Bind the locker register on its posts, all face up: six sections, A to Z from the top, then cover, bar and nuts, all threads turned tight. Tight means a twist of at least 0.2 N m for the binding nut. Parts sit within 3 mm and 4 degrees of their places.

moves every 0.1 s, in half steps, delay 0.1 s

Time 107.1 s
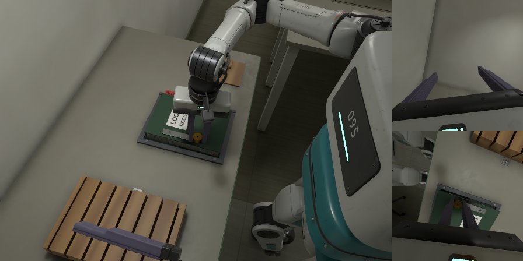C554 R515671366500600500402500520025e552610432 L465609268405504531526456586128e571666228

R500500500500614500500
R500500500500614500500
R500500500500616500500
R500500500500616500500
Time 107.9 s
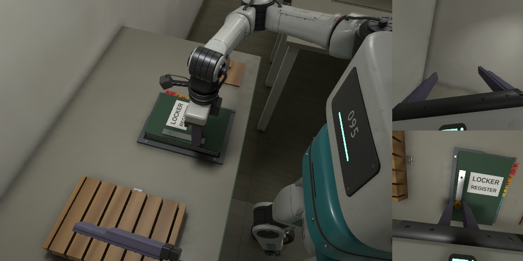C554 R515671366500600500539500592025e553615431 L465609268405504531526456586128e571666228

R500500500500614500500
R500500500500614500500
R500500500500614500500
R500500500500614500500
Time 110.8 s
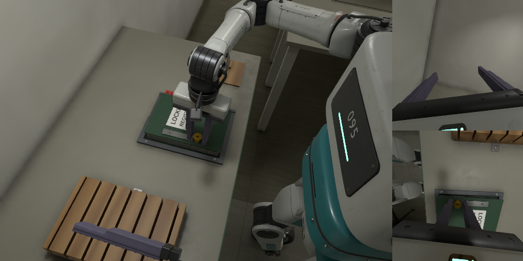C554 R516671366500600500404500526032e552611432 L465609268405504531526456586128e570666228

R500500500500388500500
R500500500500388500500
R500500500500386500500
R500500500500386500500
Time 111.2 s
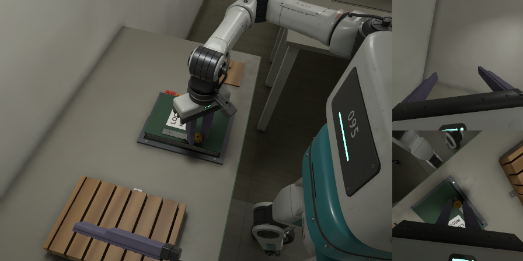C554 R515671366500600500418500443032e552608432 L465609268405504531526456586128e571666228

R500500500500386500500
R500500500500388500500
R500500500500388500500
R500500500500394500500
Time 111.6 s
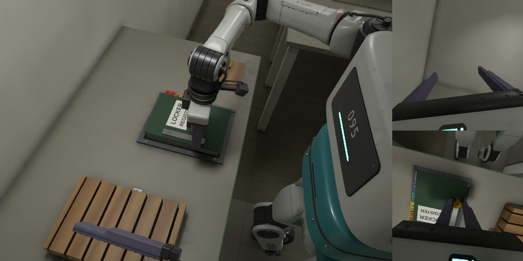C554 R516671366500600500491500400032e552607432 L465609268405504531526456586128e571666228

R500500500500434500500
hold
hold
hold
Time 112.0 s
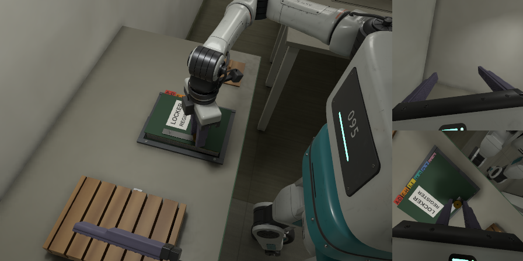C554 R516671366500600500530499405032e552606432 L465609268405504531526456586128e571666228

R500500500500500500468
hold
hold
hold
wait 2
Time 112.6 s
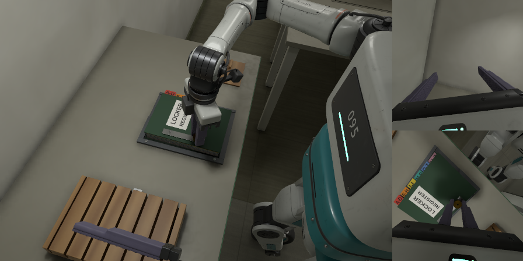C554 R516671366500600500530500405024e552606432 L465609268405504531526456586128e571666228

R500500500500526500500
R500500500500572500500e500498500
R500500500500602500500
R500500500500612500500
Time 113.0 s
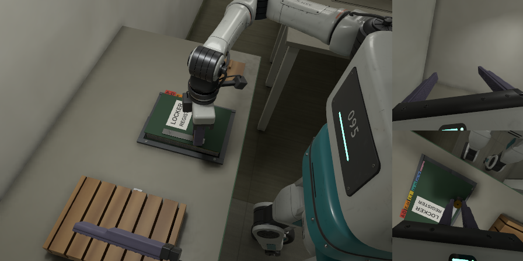C554 R516671366500600500494500400023e552606432 L465609268405504531526456586128e571666228

R500500500500614500500
R500500500500614500500
R500500500500614500500
R500500500500612500500
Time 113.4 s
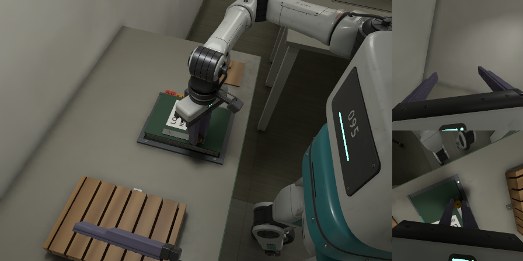C554 R516671366500600500420500440023e552608432 L465609268405504531526456586128e571666228

R500500500500612500500
R500500500500614500500
R500500500500614500500e500502500
R500500500500614500500
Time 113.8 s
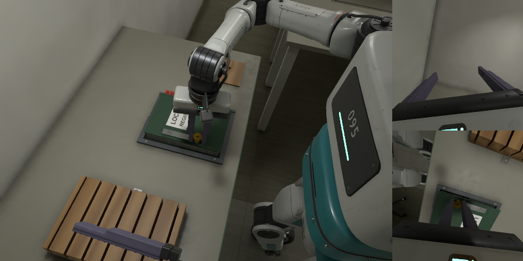C554 R515671366500600500403500523023e552610432 L465609268405504531526456586128e571666228

R500500500500614500500
R500500500500612500500
R500500500500612500500
R500500500500614500500
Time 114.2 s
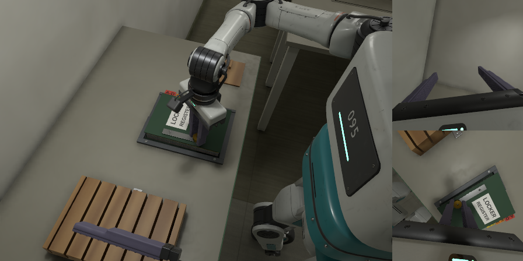C554 R515671366500600500455500589023e552612431 L465609268405504531526456586128e571666228

R500500500500614500500
R500500500500614500500
R500500500500614500500
R500500500500614500500e503508501
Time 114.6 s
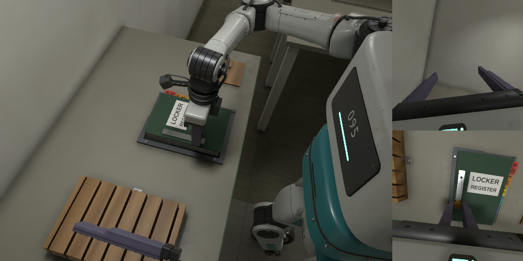C554 R515671366500600500540500592023e553615431 L465609268405504531526456586128e571666228

R500500500500612500500
R500500500500612500500
R500500500500614500500
R500500500500614500500
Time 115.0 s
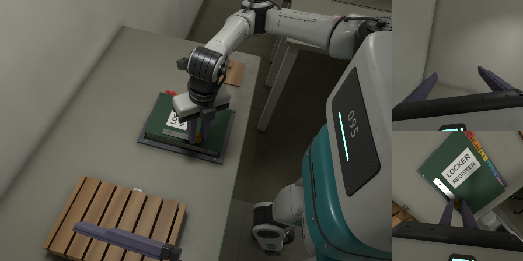C554 R515672366500600500596500529023e553617430 L465609268405504531526456586128e571666228

R500500500500588500500
R500500500500542500500
hold
hold
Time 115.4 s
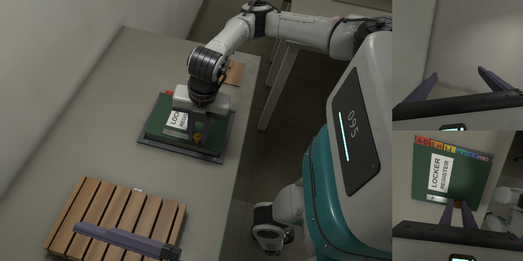C554 R516672366500600500598500478023e553619429 L465609268405504531526456586128e571666228

R500500500500500500510
R500500500500500500509
hold
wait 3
R500500500500492500500
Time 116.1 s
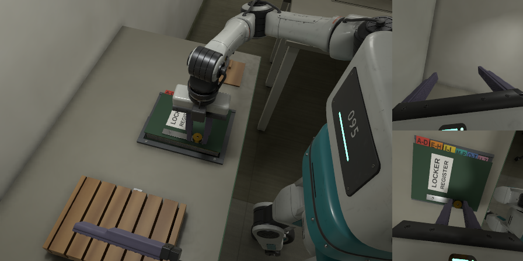C554 R515672366500600500598500478032e553619429 L465609268405504531526456586128e571666228

R500500500500456500500
R500500500500418500500
R500500500500402500500
R500500500500398500500
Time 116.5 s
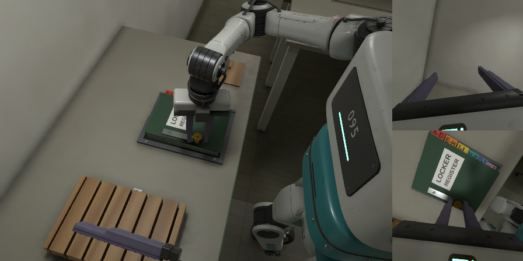C554 R516672366500600500599500511032e553618430 L465609268405504531526456586128e571666228

R500498500498398501500
R500500500498398501500e499482507
R500500500500398500500
R500500500500398500500
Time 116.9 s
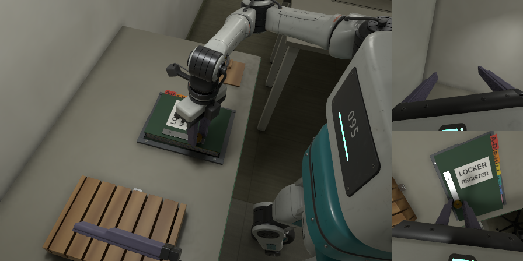C554 R516672366500600500562500578032e553615431 L465609268405504531526456586128e571666228

R500500500500398500500
R500500500500398500500
R500500500500398500500
R500500500498406501500
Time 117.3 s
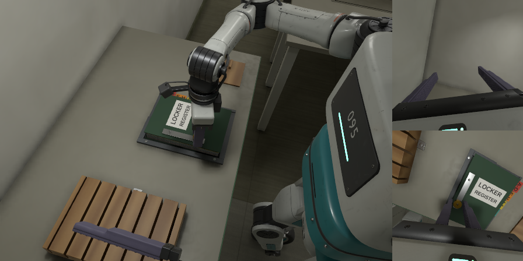C554 R516672366500600500489500599032e552613431 L465609268405504531526456586128e570666228

R500500500498442501500
R500500500500480500500
hold
hold
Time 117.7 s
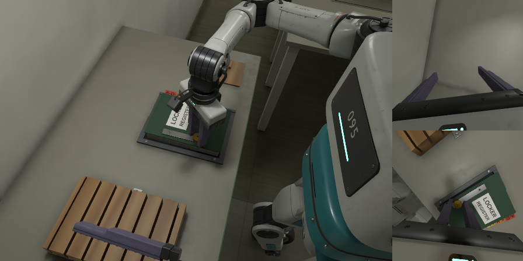C554 R515671366500600500446500584032e553612432 L465609268405504531526456586128e570666228

R500500500500500500468
hold
hold
hold
hold
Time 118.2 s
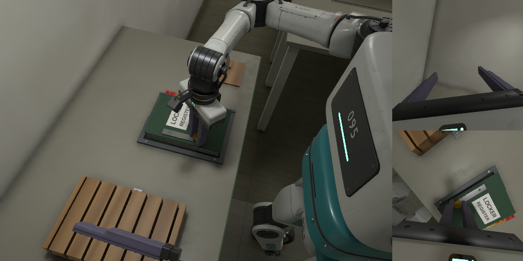C554 R515671366500600500446500584024e552612431 L465609268405504531526456586128e570666228

hold
R500500500500508500500
R500500500500548500500
R500500500500588500500
R500500500500604500500
